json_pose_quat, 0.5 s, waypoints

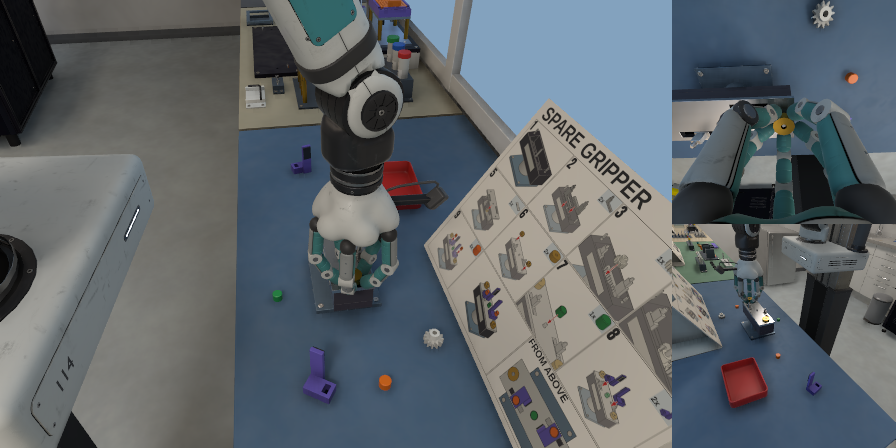R 411 174 99, 0 0 -100, -78 -63 0, 21, tips 0 -18 148, 19 -6 147, 11 15 147, -11 15 147, -18 -6 147. Camera 364 -261 548, 4 77 -64, 100 -6 0
{"arm": {"position": [0.411, 0.174, 0.099], "rotation": [0.000, 0.903, -0.430, 0.000], "gripper": 0.021, "thumb": [0.000, -0.018, 0.148], "index": [0.019, -0.006, 0.147], "middle": [0.011, 0.015, 0.147], "ring": [-0.011, 0.015, 0.147], "little": [-0.018, -0.006, 0.147]}}

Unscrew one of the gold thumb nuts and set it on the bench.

{"arm": {"position": [0.410, 0.173, 0.098], "rotation": [0.000, 1.000, 0.013, 0.000], "gripper": 0.003, "thumb": [0.000, 0.002, 0.136], "index": [-0.004, 0.001, 0.132], "middle": [-0.003, -0.004, 0.132], "ring": [0.004, -0.005, 0.133], "little": [0.005, 0.001, 0.132]}}
